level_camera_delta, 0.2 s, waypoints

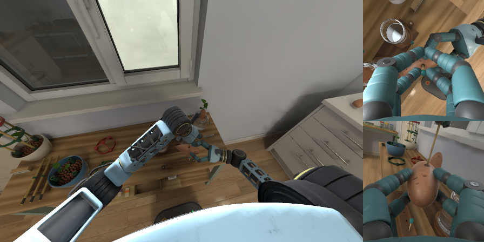R 60 584 274, -98 3 21, 20 -26 94, 27, tips 18 -22 130, 19 21 130, -19 20 130, -19 -20 130. L 48 484 290, 29 91 29, 74 -2 -67, 0, tips 19 8 131, 19 -5 131, -19 -11 132, -19 12 132. Base. Camera 766, 0 78 62, 100 0 0

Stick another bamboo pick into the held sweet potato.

R500500500500500500485t499519494i505473487m505474488r505526487 L500506500500500500500t500501499i500499499m500504498r500496498
